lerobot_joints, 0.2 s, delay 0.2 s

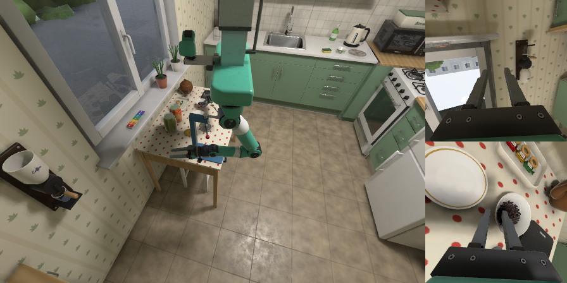R joints 75 11 79 -147 71 -105, 226 -554 49, 58 -17 -80, 29 -88 39, 26. L joints 6 -38 136 5 -14 -5, 318 228 285, 99 8 -10, -8 100 0, 38. Torso joints 324. Base. Camera 26 906 1174, 5 -66 -75, -100 -7 0
{"right_j1.pos": 74.7, "right_j2.pos": 10.9, "right_j3.pos": 78.8, "right_j4.pos": -147.2, "right_j5.pos": 71.4, "right_j6.pos": -104.5, "right_grip.pos": 33, "left_j1.pos": 6.1, "left_j2.pos": -37.9, "left_j3.pos": 136.0, "left_j4.pos": 5.4, "left_j5.pos": -13.9, "left_j6.pos": -5.4, "left_grip.pos": 47, "t1.pos": 323.9, "forward.pos": 0.0, "left.pos": 0.0, "turn_left.pos": 0.0}

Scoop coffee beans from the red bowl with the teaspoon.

{"right_j1.pos": 77.0, "right_j2.pos": 5.1, "right_j3.pos": 92.5, "right_j4.pos": -144.5, "right_j5.pos": 76.6, "right_j6.pos": -99.0, "right_grip.pos": 29, "left_j1.pos": 6.2, "left_j2.pos": -37.9, "left_j3.pos": 136.0, "left_j4.pos": 5.6, "left_j5.pos": -13.9, "left_j6.pos": -5.5, "left_grip.pos": 47, "t1.pos": 323.9, "forward.pos": -0.1, "left.pos": 0.0, "turn_left.pos": 0.0}
